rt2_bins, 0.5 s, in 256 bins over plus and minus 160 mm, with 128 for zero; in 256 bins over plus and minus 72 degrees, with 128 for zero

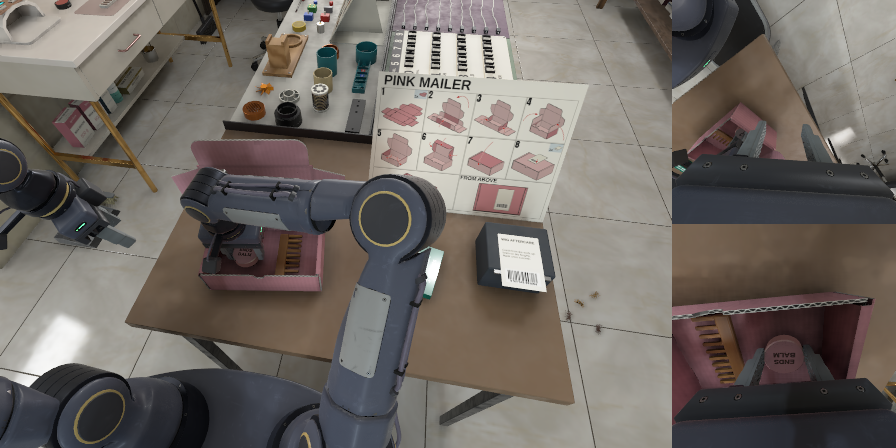R 391 65 25, 10 2 -99, -13 99 0, 54. L 332 248 162, 23 -14 -96, 60 80 2, 50. Base. Camera 49 -205 677, 56 12 -82, 16 -99 -3

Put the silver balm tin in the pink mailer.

0 128 128 125 128 128 128 89 128 128 128 128 128 128 138 128 128 128
